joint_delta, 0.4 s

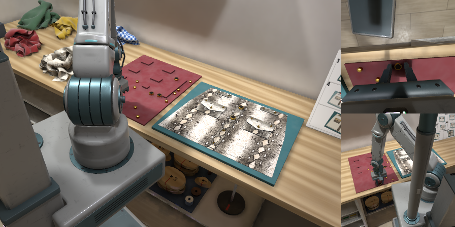R joints -47 41 2 128 -6 11 44, 307 288 24, 0 0 -100, -19 98 0, 34. Torso joints 521. Base. Camera -211 -485 712, 58 53 -62, 70 -72 4

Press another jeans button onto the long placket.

R500500500501500499500466 B500500500
